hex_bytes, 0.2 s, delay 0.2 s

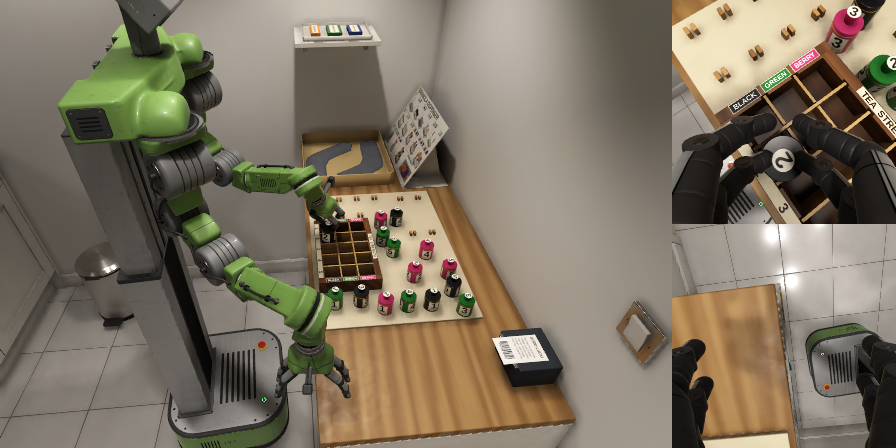R -50 859 493, 0 100 0, -100 0 0, 126, tips 18 -74 147, 18 74 147, -18 74 147, -18 -74 147. L -17 863 1078, 26 86 43, 85 0 -53, 12, tips 18 14 147, 18 -14 146, -18 -16 147, -18 16 147. Base. Camera 992, 0 63 77, 100 0 0

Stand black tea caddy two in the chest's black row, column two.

8008008008008008000008008008008008008008008008008008008007AB80688D800800800E6B800800800800800800800800800800800800800800800
